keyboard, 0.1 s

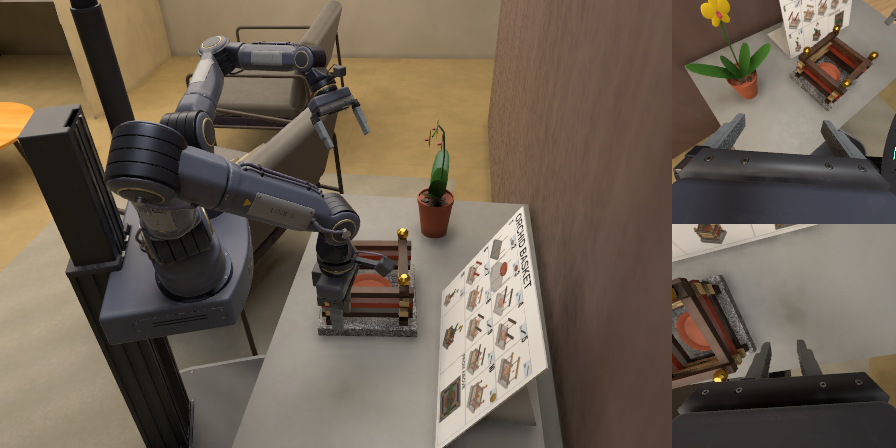R -35 752 735, 0 100 0, -29 0 -96, 36. L -10 670 1288, 40 75 -53, -79 -1 -61, 110. Base. Camera 937, -4 59 81, 100 6 0

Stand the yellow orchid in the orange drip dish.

R> d1 s4 L> d23 f16 s5 k1 q5 l1
